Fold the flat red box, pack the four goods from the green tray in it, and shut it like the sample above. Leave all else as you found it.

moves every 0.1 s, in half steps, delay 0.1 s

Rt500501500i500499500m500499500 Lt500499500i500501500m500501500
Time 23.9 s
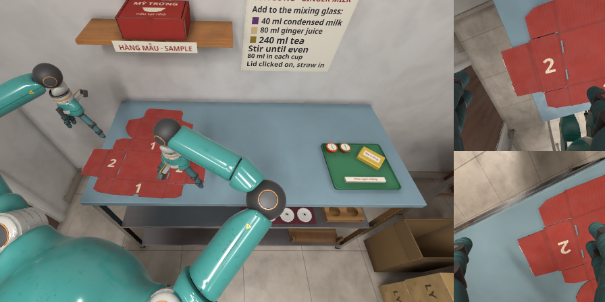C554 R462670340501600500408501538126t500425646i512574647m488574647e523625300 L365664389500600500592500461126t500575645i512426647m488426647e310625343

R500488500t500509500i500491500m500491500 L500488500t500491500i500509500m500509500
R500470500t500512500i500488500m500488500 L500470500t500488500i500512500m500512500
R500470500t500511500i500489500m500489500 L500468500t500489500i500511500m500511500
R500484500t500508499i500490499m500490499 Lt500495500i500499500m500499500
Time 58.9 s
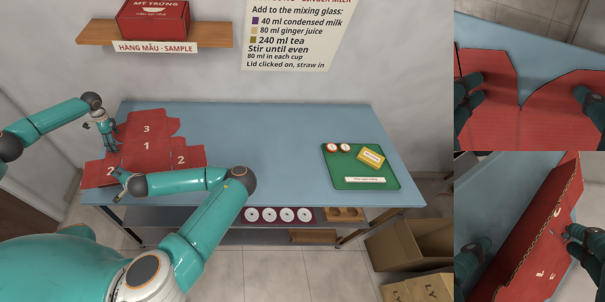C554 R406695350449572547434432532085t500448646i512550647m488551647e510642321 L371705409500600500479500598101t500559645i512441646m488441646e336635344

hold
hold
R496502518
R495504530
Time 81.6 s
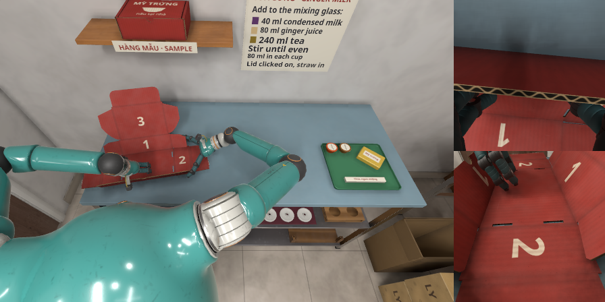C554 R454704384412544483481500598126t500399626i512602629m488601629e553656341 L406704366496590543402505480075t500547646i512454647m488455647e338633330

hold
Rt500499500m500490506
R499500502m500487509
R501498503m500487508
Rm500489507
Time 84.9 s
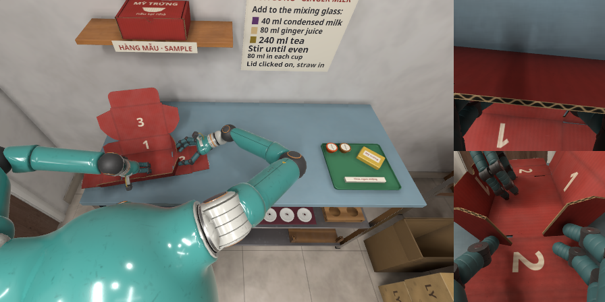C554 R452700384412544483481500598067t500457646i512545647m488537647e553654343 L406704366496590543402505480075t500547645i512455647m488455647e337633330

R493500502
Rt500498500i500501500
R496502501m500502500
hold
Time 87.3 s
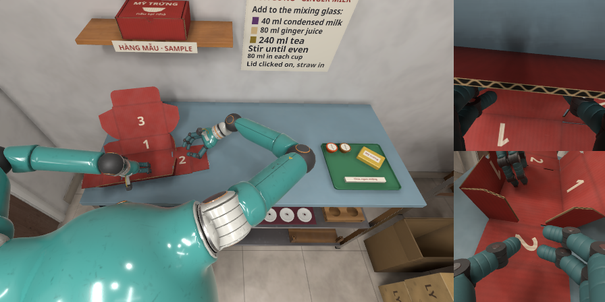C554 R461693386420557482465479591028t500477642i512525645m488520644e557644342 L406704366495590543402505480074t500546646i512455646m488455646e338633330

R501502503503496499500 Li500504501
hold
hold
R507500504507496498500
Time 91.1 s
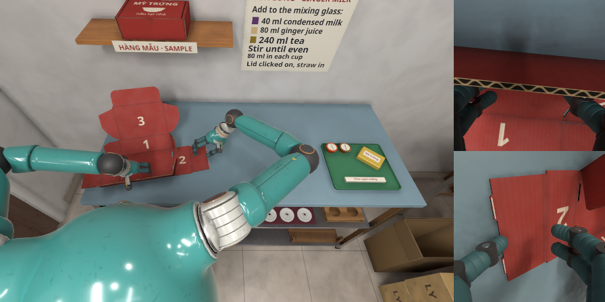C554 R474701388444582490419443485050t500466646i512532647m488532647e558642341 L406704366496590543402505480074t500547646i512455647m488455646e338633330

hold
R492510499499498502500
Rt500501500
R490508499t500502500
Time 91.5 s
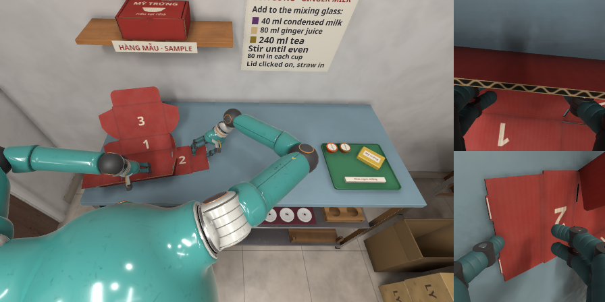C554 R474700388445583490419444484053t500463646i512532647m488532647e558642342 L406704366495590543402505480074t500547646i512455646m488455647e338633330

R488502498
R486496498498500508500t500503500 Li500501501
R488490498497500510500t500504500
R492486499497498510500t500507500 Lt500497501
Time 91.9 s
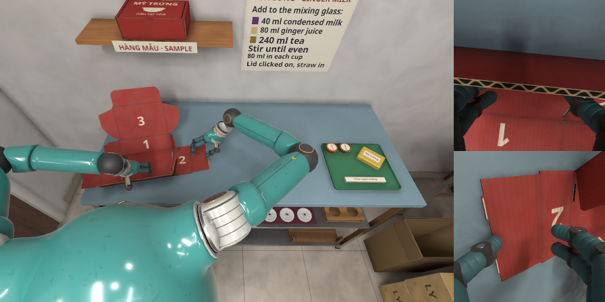C554 R473700388443582490420443485056t500460646i512532647m488532647e558642342 L406704366495590543402505480074t500547646i512455646m488455647e338633330

R492482499497498510500t500509500
R490480499497500510500t500511499
R488476498498500512500t500513499
R486472498498500514500t500515499
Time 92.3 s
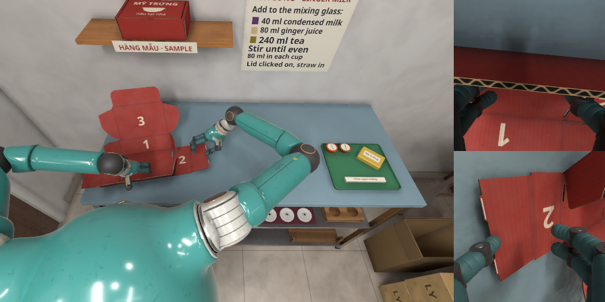C554 R473695388440579488422439485057t500458646i512532647m488532647e558641341 L406704366496590543402505480075t500547646i512455647m488455647e337633330

R480470498495500515500t500516498 Li500500501
R476472496495500515500t500516498 Lt500496500i500499500
R470476495497500516500t500515498
R466480493496500518500t500513498
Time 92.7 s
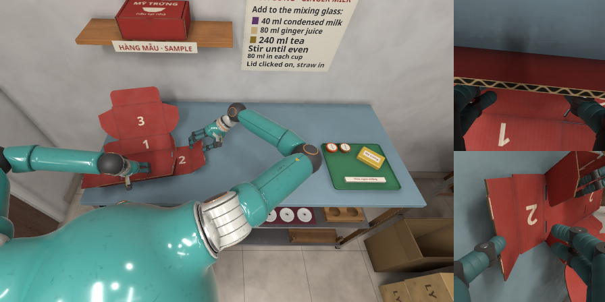C554 R471688387434574488427433486048t500467645i512532647m488532647e559640340 L406704366496590543402505480075t500547646i512456647m488455646e337633330

R466484493496498518500t500507499
R474486496496498513500t500501500e497506503
R507490504499500502500t500493502 Li500499501
R539500510503500490500t500490502
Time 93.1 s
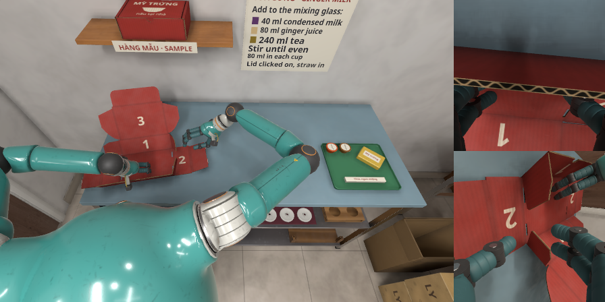C554 R465684386427567485434426487039t500476644i512532647m488532647e559642341 L406704366496590543402505480074t500546645i512454646m488455647e337633330

R551518512502500486500
R547534511502500488500
R541548509501500492500 Lt500497501
R535550509 L500522500
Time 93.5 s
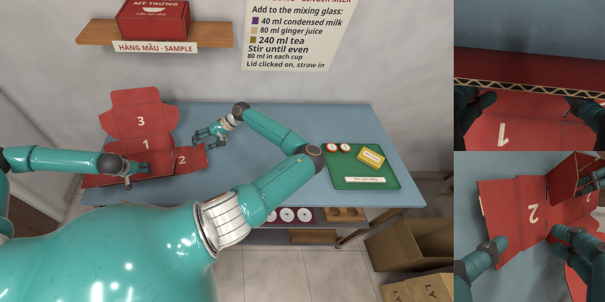C554 R476689388433574487428432485048t500467646i512532647m488532647e561639338 L406704366496590543402505480074t500546645i512455647m488455647e337633330

R519534506
hold
hold
hold
hold
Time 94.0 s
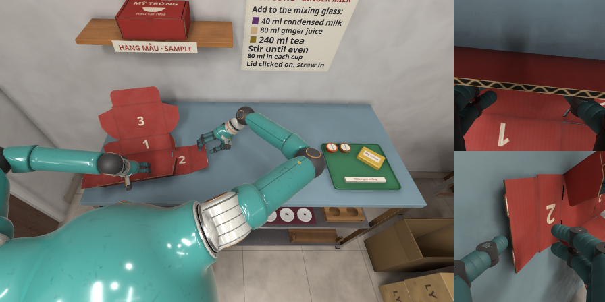C554 R479695389434574487427433486049t500467646i512532647m488532647e562641337 L406704366496590544402505480075t500547645i512455647m488455646e337633330

R494516500
R486530498 Li500498500
R476528496499500504500
R468514496498500506500
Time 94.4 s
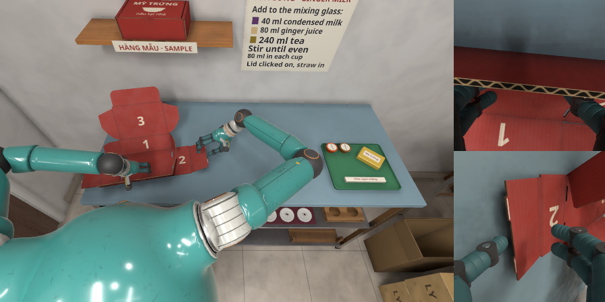C554 R477698388434574487428433486049t500467646i512532647m488532647e561643337 L406704366496590543402505480075t500547645i512455647m488455647e337633330

R464504495498500508500e491510508
R464492495499500510500
R472470497499500510500
R480450498497500510500 Lt500497501
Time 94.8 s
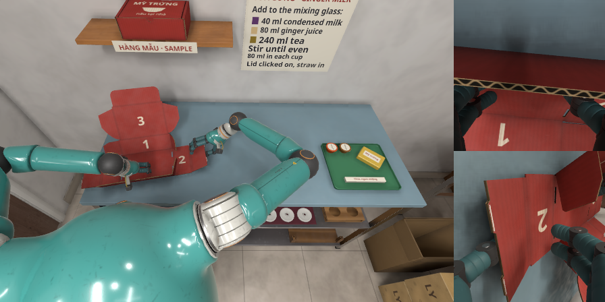C554 R470698387429569486432428486049t500466646i512532647m488532647e559646339 L406704366495590543402505480075t500547645i512455646m488455647e337633330

R480440498497500510500
R475442498498500512500
R468446496498500514500t500501499
R463450497498500514500 Li500498501
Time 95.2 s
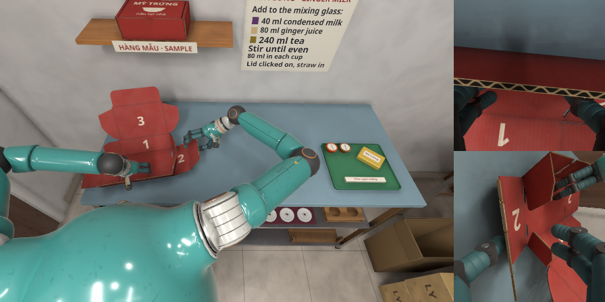C554 R465685386424563485438422488050t500465646i512532647m488532647e559644339 L406704366495590543402505480075t500547646i512455646m488455647e338633330

R459452495498500512500
R456456494496500511500e489496515
R448464492496500511500t500502500 Li500497501
R454474493499500508500
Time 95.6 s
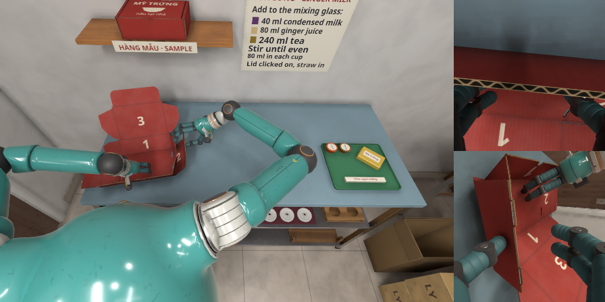C554 R455674384418556484445417489050t500465645i512532647m488532647e557644342 L406704366496590543402505480075t500547646i512455647m488455647e337633330

R501498503499500502500t500502500
R555522513499500496500t500502500 Li500497500
R579532517500500494500
R580532518502500494500
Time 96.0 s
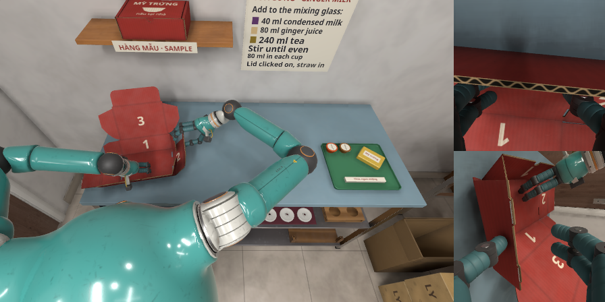C554 R459675385418556484445417490049t500466645i512532647m488532647e558644341 L406704366496590543402505480074t500547646i512455647m488455647e337633330

R579536517502500494500e523486476
R575540516501500492500t500499500
R567552515501500492500t500499500
R555558513500500494500
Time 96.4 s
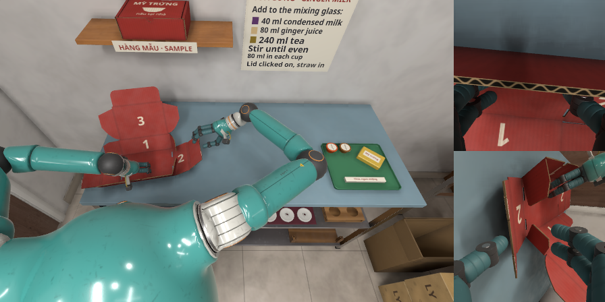C554 R476683388421560485441420489049t500467645i512532647m488532647e563642336 L406704366495590543402505480074t500546646i512455646m488455647e337633330

R529540507499500496500
R509514505
Lt500498500
R499502502
R499504502
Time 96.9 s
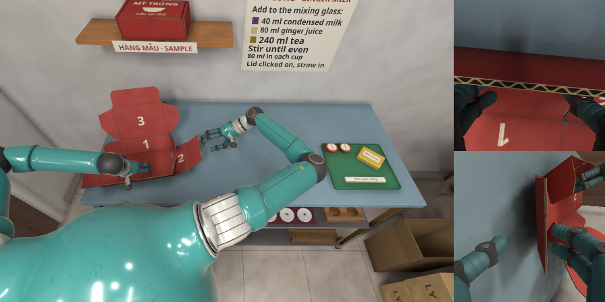C554 R482689389423561485440421488049t500466645i512532647m488532647e563644334 L406704366495590543402505480074t500546646i512454646m488455647e337633330

R500518500501500498500 Lt500498501
R503534499502500494500 Li500497501
R503540499502500494500
R499538497501500496500
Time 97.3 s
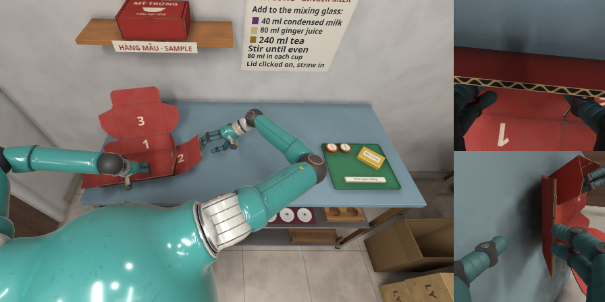C554 R482693389424563485438422488049t500466645i512532647m488532647e563645334 L406704366496590543402505480075t500547645i512455646m488455646e337633330

R484528497499500496500
R470514496
R461488496499500504500e493498508
R460468493499500510500
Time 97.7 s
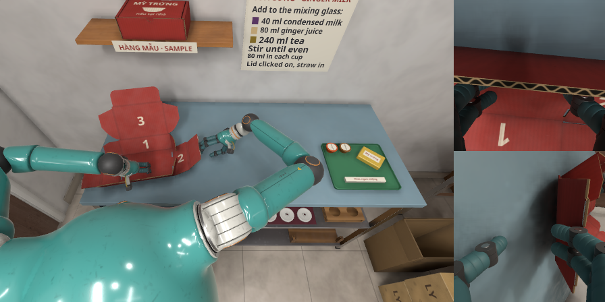C554 R479699388426565485436424488049t500466645i512532647m488532647e562648334 L406704366496590543402505480075t500547646i512455647m488455647e337633330

R458460495498500514500 Li500496500
R452466493496500518500
R449470494495500522500
R447474494495500522500
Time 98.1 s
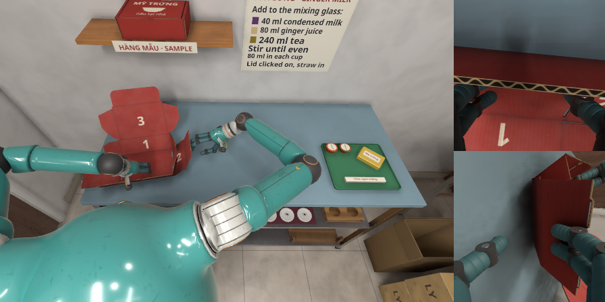C554 R469691386419557484444418489049t500466645i512532647m488532647e560649336 L406704366496590543402505480075t500547646i512455647m488455647e337633330

R446478493496500520500i500501500
R444482490496500518500e484522510
R440488491498500512500
R442492492m500501500
